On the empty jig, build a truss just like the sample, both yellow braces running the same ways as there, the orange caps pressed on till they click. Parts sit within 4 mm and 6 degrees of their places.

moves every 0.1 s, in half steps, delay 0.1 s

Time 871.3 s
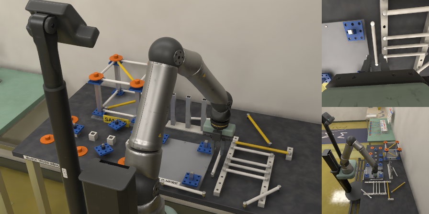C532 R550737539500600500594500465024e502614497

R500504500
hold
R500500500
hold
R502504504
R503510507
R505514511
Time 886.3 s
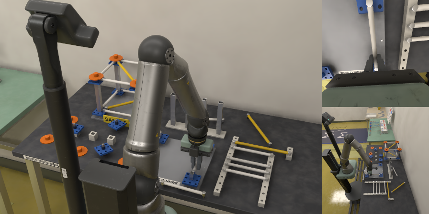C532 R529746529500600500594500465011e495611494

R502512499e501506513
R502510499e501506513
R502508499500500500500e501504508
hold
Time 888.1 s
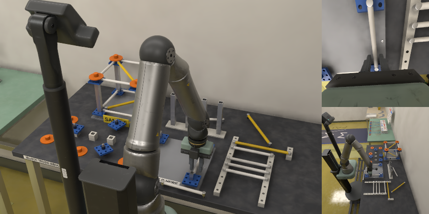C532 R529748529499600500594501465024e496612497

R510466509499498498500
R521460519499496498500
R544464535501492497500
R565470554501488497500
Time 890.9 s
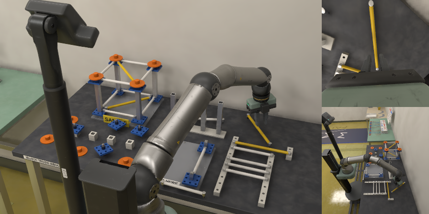C532 R603740589512599503597488522024e533656526

R505548502
R504544500
R504534500
R503524501
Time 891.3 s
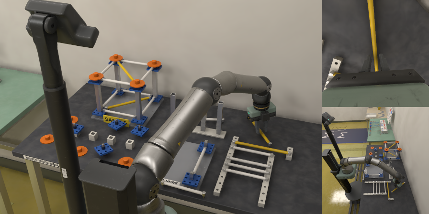C532 R604750589512599503597488523024e535662528

R503514501
hold
R500504500
R500500500502500499476
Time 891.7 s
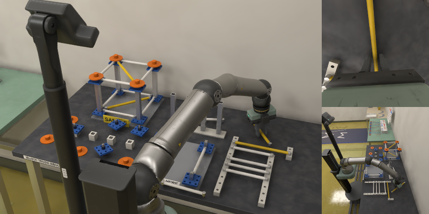C532 R605753589512599503597488523024e536664529

R500500500
hold
hold
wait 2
R500488500
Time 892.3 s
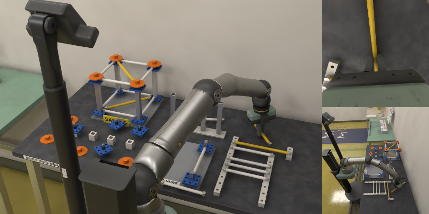C532 R605753589512599503596487523011e536664529

R500472500501502502500
R500448500501506502500
R497428499498512501500
R485414491498518501500
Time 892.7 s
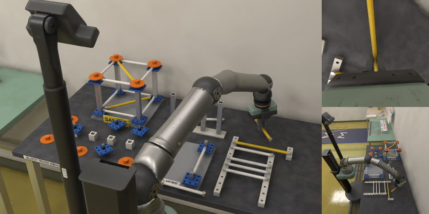C532 R605744589512599503597488520011e535661528

R469414485501522502500
R443438475501526502500
R421470465499528503500
R409492461499532503500
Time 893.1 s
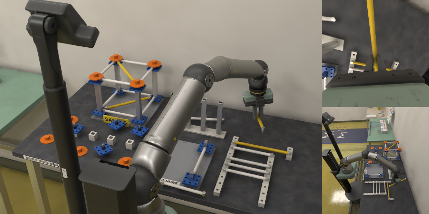C532 R595729585511599502599489502011e528648524

R407500458499534503500
R405506458499536503500e427446484
R405506456499538503500
R405504456498538501500
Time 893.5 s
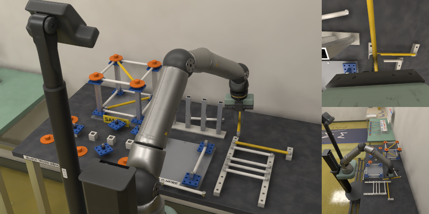C532 R574730576510600499596490475011e512633520

R405504458498538501500
R405506458498540501500
R405504458498540501500
R405504456498538501500
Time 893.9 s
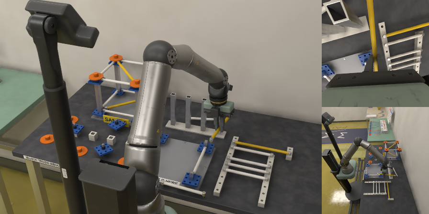C532 R553731566509600495584490447011e497623515

R405504458498536501500
R405506458498536501500
R405506458499534498500
R405504458499532498500
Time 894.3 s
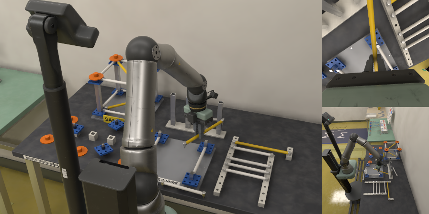C532 R531732557507599492566489426011e485617507

R405504458497530499500
R407510458498526501500
R413518461498524501500
R438532473498518501500e470502500
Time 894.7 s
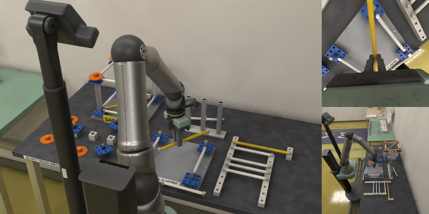C532 R511734547506599490548488413011e476612498

R463546486500510500500
R484544494500504500500
R497530497500502500500
R500516500
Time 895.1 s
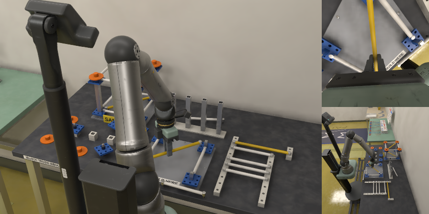C532 R503742544506599489542488410011e471613501

hold
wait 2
R500502500
R500504500
R501506502
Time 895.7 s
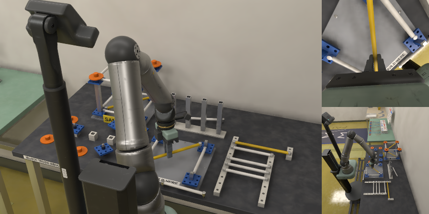C532 R503744544506599489541488410011e471614503

R501508502
R500510500
R499512498
R500512500
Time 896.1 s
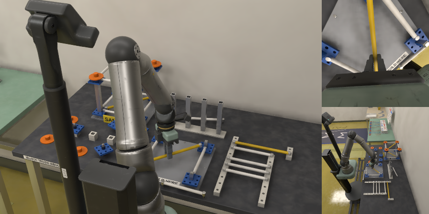C532 R503746544506599489541488410011e471615504

R500512500
R500510500
R500510500
R500506500
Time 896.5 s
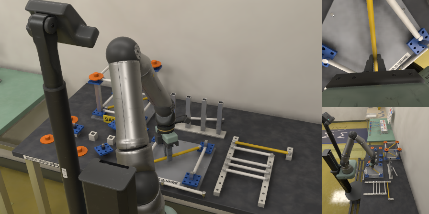C532 R503748544506599489541488410011e471616506

R500504500
hold
hold
R500500500
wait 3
R500500500500500500515
R500500500500500500513
